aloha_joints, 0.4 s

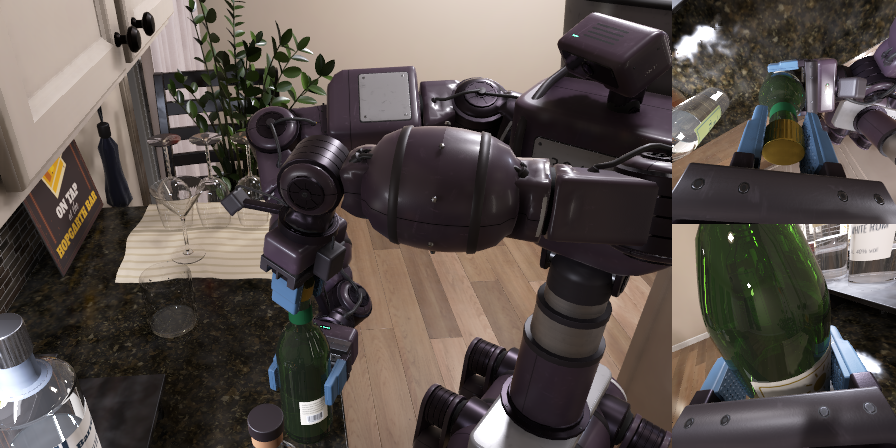R joints 69 65 -96 116 -43 -58 -51, 629 -187 120, 94 34 1, 34 -94 -4, 73. L joints 110 12 -82 56 -70 79 158, 624 -196 274, 2 -19 -98, -100 -6 0, 33. Torso joints 265. Camera 1017 197 710, -65 -55 -52, -65 76 0
[1.924, 0.218, -1.425, 0.976, -1.214, 1.375, 2.764, 0.35, 1.201, 1.130, -1.669, 2.022, -0.753, -1.016, -0.899, 0.77, 0.265]

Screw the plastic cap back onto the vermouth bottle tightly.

[1.969, 0.118, -1.477, 0.827, -1.210, 1.523, 2.720, 0.00, 1.207, 1.129, -1.673, 2.025, -0.747, -1.016, -0.916, 0.67, 0.265]
